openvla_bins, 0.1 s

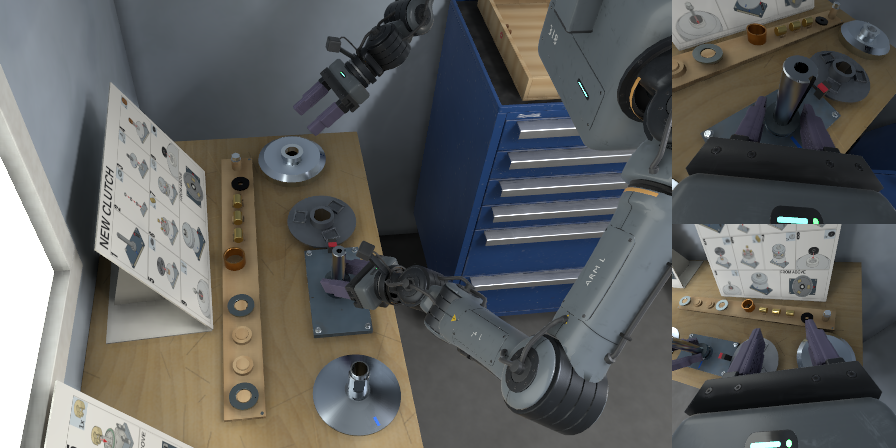R -55 -213 1347, -75 63 17, -44 -68 58, 58. L 4 99 1273, -68 -5 73, 62 -58 53, 49. Base. Camera 1073, 3 -66 -75

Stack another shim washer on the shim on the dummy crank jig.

128 128 128 128 128 128 157 128 128 128 128 128 128 167 128 128 128
